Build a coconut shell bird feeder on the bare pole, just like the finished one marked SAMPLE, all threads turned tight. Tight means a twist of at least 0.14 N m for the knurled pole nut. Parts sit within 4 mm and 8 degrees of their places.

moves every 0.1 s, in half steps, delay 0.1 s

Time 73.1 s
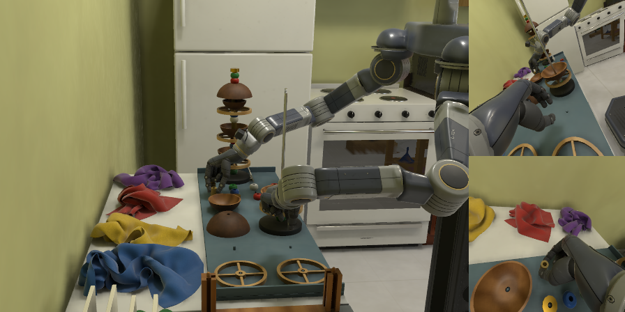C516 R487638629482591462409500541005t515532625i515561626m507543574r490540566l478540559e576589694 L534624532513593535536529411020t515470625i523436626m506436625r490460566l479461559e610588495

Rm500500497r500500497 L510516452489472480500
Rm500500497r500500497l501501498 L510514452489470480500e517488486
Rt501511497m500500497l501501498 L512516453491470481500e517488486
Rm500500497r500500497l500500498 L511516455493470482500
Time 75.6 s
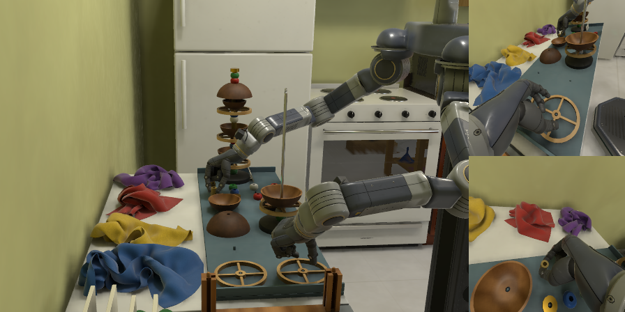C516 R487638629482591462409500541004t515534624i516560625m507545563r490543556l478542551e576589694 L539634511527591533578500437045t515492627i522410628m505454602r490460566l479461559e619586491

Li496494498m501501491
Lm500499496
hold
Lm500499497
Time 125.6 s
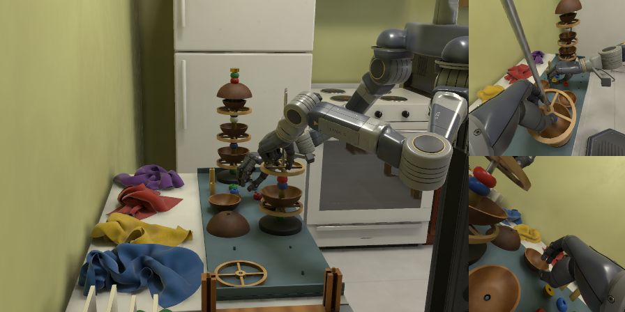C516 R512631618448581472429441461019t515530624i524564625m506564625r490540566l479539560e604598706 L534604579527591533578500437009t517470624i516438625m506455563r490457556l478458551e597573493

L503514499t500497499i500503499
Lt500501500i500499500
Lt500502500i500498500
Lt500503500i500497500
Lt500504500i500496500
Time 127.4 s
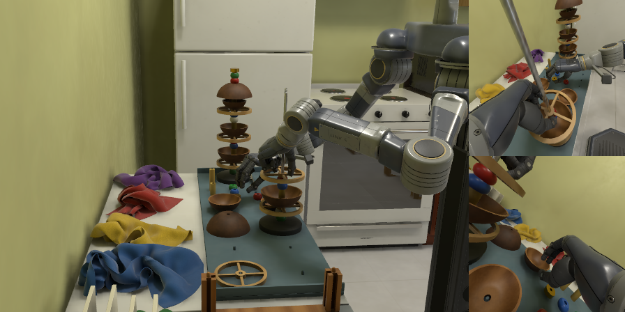C516 R510633618448581472429441461019t515530624i524564625m506564625r490540566l479539560e604598705 L534605579526591533578500438020t516477625i515429625m506457574r490460566l479461559e598575494

R479536488 L488454484500498500500t499498500i500502500
R481534487 L473468468500490500500t500494499i501505499l500500499e495476491
R487526490t500504500i500497500m500496500 L457486453500480500500t499502500i499499500l500501500
R493512495t500505500i500496500 L448506444503470499500t500502500l500501500
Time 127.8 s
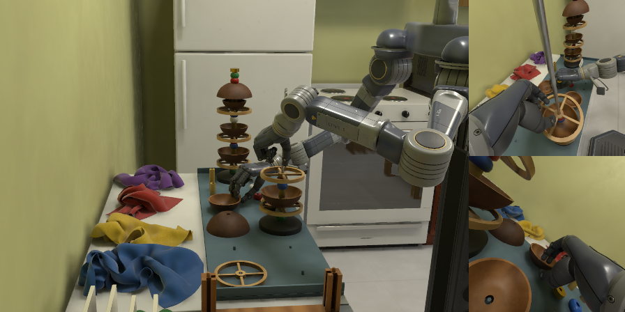C516 R506640615448581472429441461019t515530624i524564625m506564625r490540566l479539560e603604698 L529598574524591534581500442013t515473624i516432625m506457574r490460566l479461559e596571493

Rm500495500 L444524443502464501500i499498501l500500501
Rt500504500i500496500m500495500 L446544450500464500500
Rt500504500i500496500m500495500 L447558457500464500500m500500501e507518505
Rt500504500i500496500m500495500 L450572465499464502500e505522509
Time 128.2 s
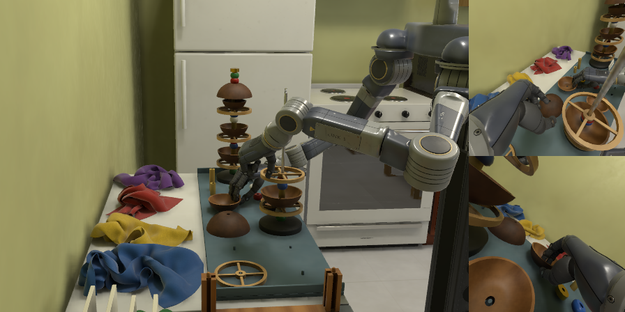C516 R505641615448581472429441461008t515535624i524559625m506558625r490540566l479539560e603605696 L517605562515590541593500464017t515476624i515430625m507457574r490460566l479461560e599573492

Rt500504500i500496500m500495500 L454582471497464501500e503528512
Rt500504500i500496500m500497500 L462582477497468501500e500530515
Rt500499500i500495500m500500499 L469574482497472501500e499528517
Rt500507498i499498499m500497498 L479554488499480502500e498520514
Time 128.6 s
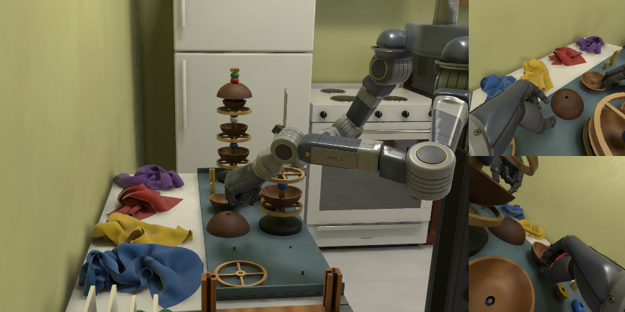C516 R505641615448581472429441461002t515537625i524555626m506554626r490540566l479539560e603605696 L506622556505591542599500489017t515476624i515430626m507457574r490460566l479461560e600578494

Rt501514495i499496498m499493497r500500497l500500497 L487532494499488502500
Rt502520492i498495497m499491496 L497514497
Rt502517493i498493497r500500497l501500497
Rt502517494i498492497m499491496r500500497l501501498 L502498501500498500500
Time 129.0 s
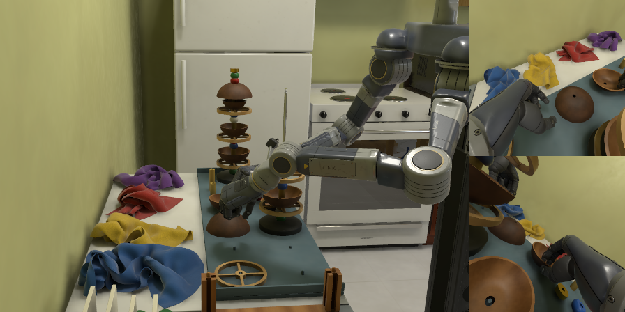C516 R505641615448581472429441461000t515540624i523555625m506554625r490540563l479540557e603605696 L503629554501591542600500496017t515476624i515430626m507457574r490460566l479461560e600581496

Rr500500497l501501498
Rr500500497l500500498
Rr500500497l500500498
hold
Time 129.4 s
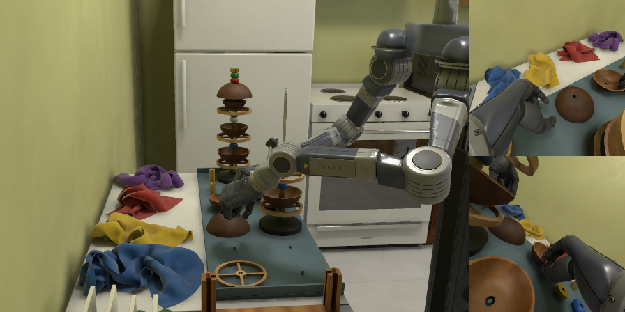C516 R505641615448581472429441461000t515539624i523555625m505553626r490540560l479540555e603605696 L503629554501591542600500497017t515476624i515430626m507457574r490460566l479461560e600581496

R502492501r500501497l500501498
R502480501
R503460497
R504438491500502500500t501517494r499501499l500501498e454456530
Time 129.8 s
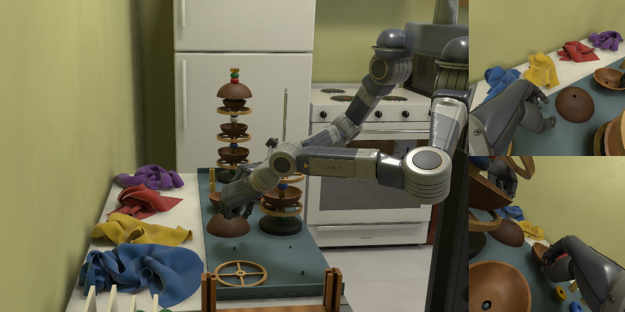C516 R505638615448581472429441461000t515539624i523555625m505553626r491541557l479541552e602604697 L503629554501591542600500497017t515476624i515430626m507457574r490460566l479461560e600581496

R508416482
R512404473500504500500
R514400469r500502499
R515398467500502500500e437446503
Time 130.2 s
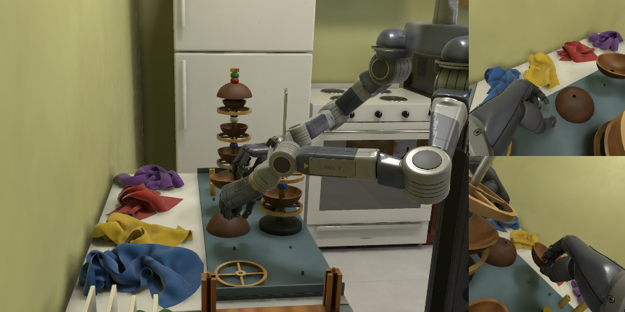C516 R507620610448581473428441463000t515539625i523555625m505553626r490542556l478542551e592594703 L503629554501591542600500497017t515476624i515430626m507457574r490460566l479461560e600581496

R516398468e435442498
R516398470e438442492
R515398472e442440488
R515396472500498500500e445436487
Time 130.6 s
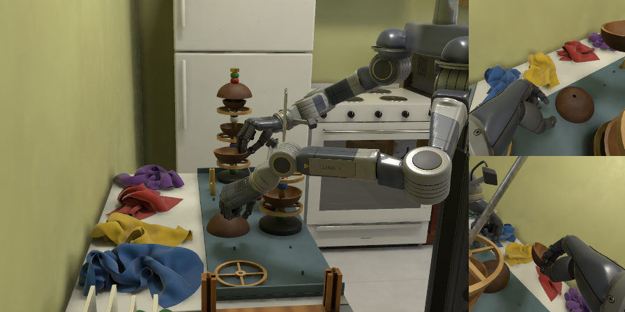C516 R510598603448581473428441463000t515540625i523555625m505553626r490543556l478542550e578581703 L503629554501591542600500497017t515476624i515430626m507457574r490460566l479461560e600581496

R516396474500496500500e451432487
R515396476499494502500e457428488
R516396479499492502500e465424491
R519396482500490500500e473420497
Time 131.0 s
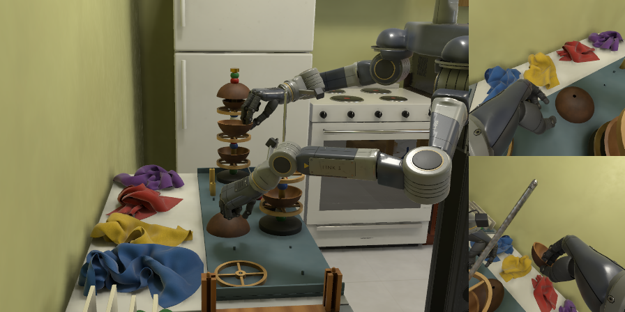C516 R513576597449581471429441461000t515540625i523555625m505553626r490543556l478542550e568566700 L503629554501591542600500497017t515476624i515430626m507457574r490460566l479461560e600581496

R520396485500486500500e484420502
R524396486499484502500e493424506
R530400487497480501500
R540404489498476499500
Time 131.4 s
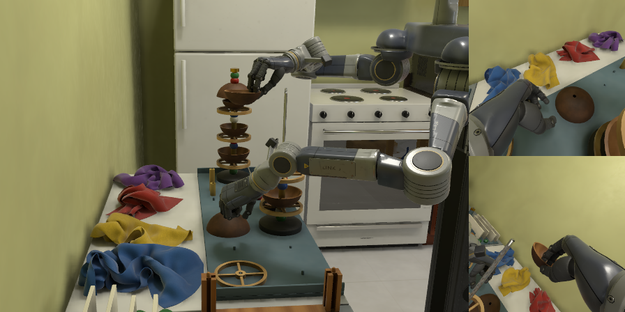C516 R517553593452581466434441453000t515540625i523555625m505553626r490543556l478542550e564549700 L503629554501591542600500497017t515476624i515430626m507457574r490460566l479461560e600581496

R550422491500472500500
R563450491500466500500
R569478491498466499500e519496521
R569498493498468499500
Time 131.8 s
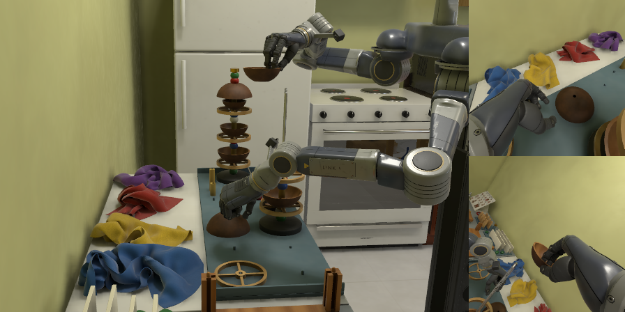C516 R529539591461581456446441440000t515540625i523555625m505553626r490543556l478542550e566540703 L503628554501591542600500497017t515476624i515430626m507457574r490460566l479461560e600582496

R556508496500474500500
R540508498500482500500
R522506499500490500500
R509502500t500516493
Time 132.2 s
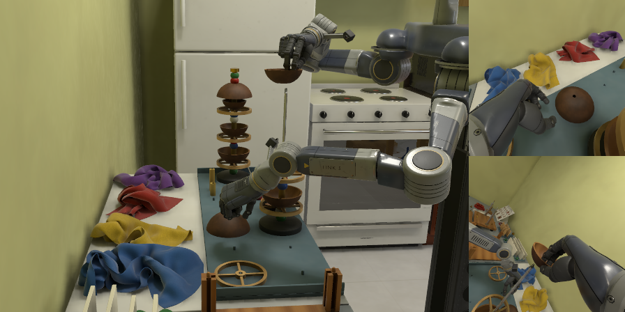C516 R540541590469581450457441431000t515540625i523555625m505553626r490543556l478542550e569542707 L503629554501591542600500497017t515476624i515430626m507457574r490460566l479461560e600581496

R504500500
hold
hold
hold
